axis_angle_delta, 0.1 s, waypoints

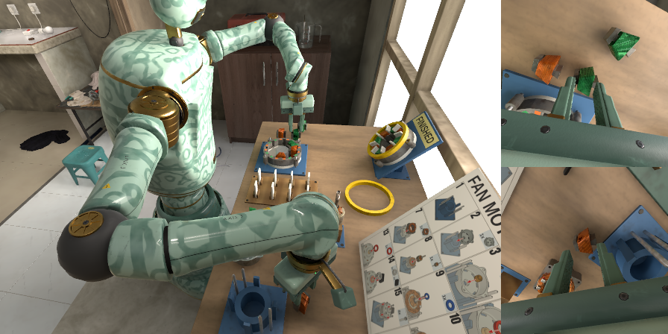R 413 -509 72, 1 0 -100, -73 -68 -1, 34. L 458 106 52, 0 0 -100, 100 -1 0, 26. Base. Camera 357 -752 593, -7 76 -64, 100 4 -7

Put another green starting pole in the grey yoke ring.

right position: -0.1 0.1 0.1
left position: 0.0 0.0 -0.8; rotation: 0.43 0.81 0.40 0.4
base: 0.0 0.0 0.0
